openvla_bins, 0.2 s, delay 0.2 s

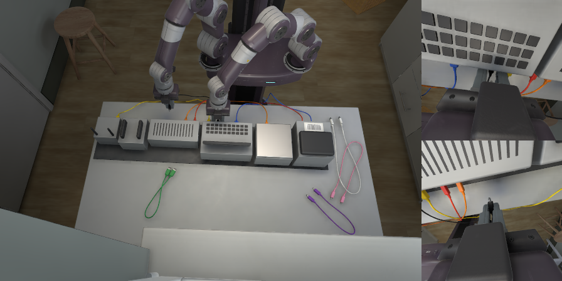R -174 -154 1221, 2 41 91, -100 -5 4, 10. L 31 -84 1233, 1 50 87, -100 -4 4, 23. Base. Camera 1139, -2 -41 -91

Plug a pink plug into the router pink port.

133 141 138 128 128 128 0 127 109 115 129 123 130 83 128 128 128
